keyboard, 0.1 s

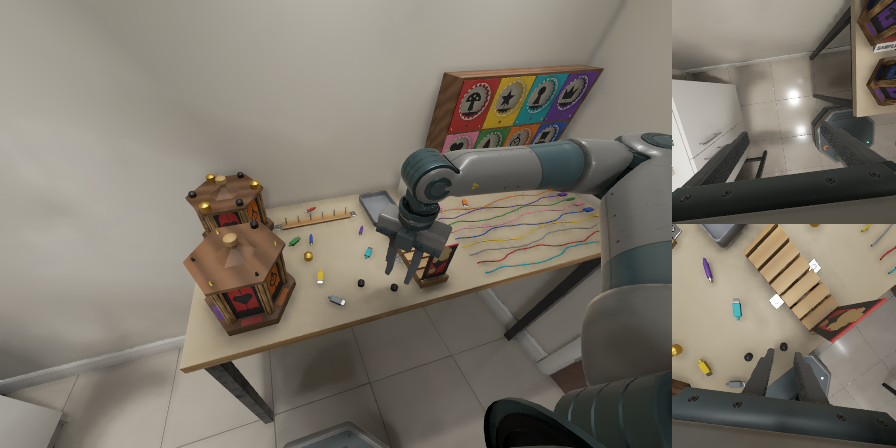R 148 457 335, 0 100 0, 83 0 -56, 36. L -626 231 158, 0 100 0, 96 0 28, 128. Base. Head -16 42. Camera 527, 0 67 74, 100 0 0

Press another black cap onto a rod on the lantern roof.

R> f8
